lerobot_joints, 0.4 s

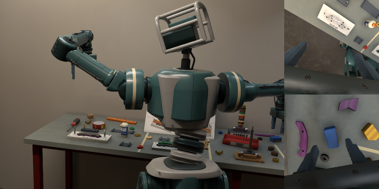R joints 102 79 -124 52 -74 74 -130, 371 -691 878, 1 0 -100, -98 -17 -1, 62. L joints -3 120 17 98 121 -97 16, 368 430 1155, 0 0 -100, 0 -100 0, 110. Torso joints 382. Base. Camera -1111 330 1388, 97 -13 -21, -12 -99 5
{"right_j1.pos": 102.1, "right_j2.pos": 78.8, "right_j3.pos": -124.1, "right_j4.pos": 51.9, "right_j5.pos": -73.8, "right_j6.pos": 73.8, "right_j7.pos": -130.0, "right_grip.pos": 56, "left_j1.pos": -3.3, "left_j2.pos": 119.6, "left_j3.pos": 17.4, "left_j4.pos": 98.4, "left_j5.pos": 121.4, "left_j6.pos": -97.4, "left_j7.pos": 16.0, "left_grip.pos": 100, "t1.pos": 382.3, "forward.pos": 0.0, "left.pos": 0.0, "turn_left.pos": 0.0}

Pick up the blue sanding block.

{"right_j1.pos": 98.6, "right_j2.pos": 77.7, "right_j3.pos": -124.3, "right_j4.pos": 50.7, "right_j5.pos": -71.3, "right_j6.pos": 71.2, "right_j7.pos": -130.7, "right_grip.pos": 56, "left_j1.pos": -3.4, "left_j2.pos": 119.6, "left_j3.pos": 17.4, "left_j4.pos": 98.4, "left_j5.pos": 121.5, "left_j6.pos": -97.4, "left_j7.pos": 16.1, "left_grip.pos": 100, "t1.pos": 382.3, "forward.pos": 0.0, "left.pos": 0.1, "turn_left.pos": 0.0}
